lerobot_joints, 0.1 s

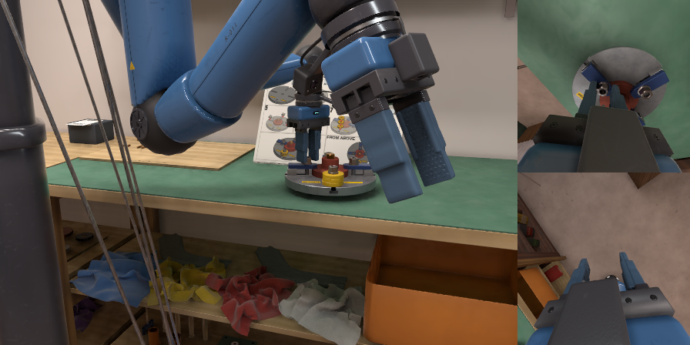R joints 72 -4 136 0 -104 0, 195 -574 226, 14 -43 -89, -95 -31 0, 57. L joints -19 18 84 0 -102 116, 520 62 79, -1 0 -100, 99 12 -1, 27. Torso joints 801. Base. Camera -117 -852 337, 46 85 -26, 88 -48 -1
{"right_j1.pos": 72.2, "right_j2.pos": -3.9, "right_j3.pos": 135.5, "right_j4.pos": 0.1, "right_j5.pos": -104.4, "right_j6.pos": -0.1, "right_grip.pos": 61, "left_j1.pos": -19.2, "left_j2.pos": 18.2, "left_j3.pos": 83.9, "left_j4.pos": 0.1, "left_j5.pos": -102.4, "left_j6.pos": 116.2, "left_grip.pos": 29, "t1.pos": 801.4, "forward.pos": 0.0, "left.pos": 0.0, "turn_left.pos": 0.0}

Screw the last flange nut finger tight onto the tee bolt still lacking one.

{"right_j1.pos": 72.3, "right_j2.pos": -3.9, "right_j3.pos": 135.5, "right_j4.pos": 0.1, "right_j5.pos": -104.4, "right_j6.pos": -0.1, "right_grip.pos": 61, "left_j1.pos": -19.2, "left_j2.pos": 18.2, "left_j3.pos": 83.9, "left_j4.pos": 0.2, "left_j5.pos": -102.3, "left_j6.pos": 132.1, "left_grip.pos": 0, "t1.pos": 801.4, "forward.pos": 0.0, "left.pos": 0.1, "turn_left.pos": 0.0}
